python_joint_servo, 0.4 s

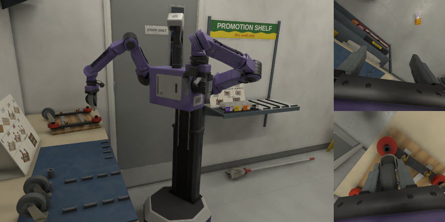R joints 148 -10 -45 119 54 -59 18, 373 -456 164, 0 0 -100, 92 40 0, 35. L joints 152 68 55 97 58 142 151, 437 392 357, 0 0 -100, 0 100 0, 94. Torso joints 778. Base. Camera 1254 885 550, -75 -60 -27, -63 78 2
right.servo_j([2.582, -0.179, -0.793, 2.075, 0.948, -1.029, 0.308])
right.gripper.move(0.035)
left.servo_j([2.644, 1.190, 0.954, 1.700, 1.008, 2.485, 2.633])
left.gripper.move(0.094)
torso.move(0.778)
base.move(0.000, 0.000, 0.000)

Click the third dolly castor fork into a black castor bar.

right.servo_j([2.571, -0.173, -0.766, 2.124, 0.961, -0.955, 0.259])
right.gripper.move(0.025)
left.servo_j([2.645, 1.191, 0.953, 1.701, 1.007, 2.486, 2.632])
base.move(0.000, 0.000, 0.001)
